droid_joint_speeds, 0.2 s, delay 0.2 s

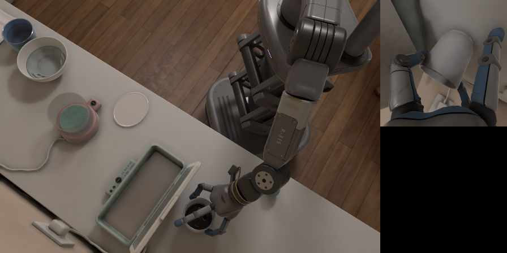R joints -62 70 62 -63 35 9, 404 472 81, 66 15 -74, -23 97 0, 76, tips 0 -47 123, 93 0 112, 0 42 123, -93 0 112. Torso joints 272. Camera 451 545 950, -7 -33 -94, -98 20 0

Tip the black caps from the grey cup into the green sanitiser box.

[0.00, -0.03, 0.01, 0.02, 0.01, -0.03, 0.55, 0.000, 0.027, -0.010, -0.018, 0.000, 0.016, 0.000, -0.020, -0.009, 0.018, 0.000, 0.016, 0.000]
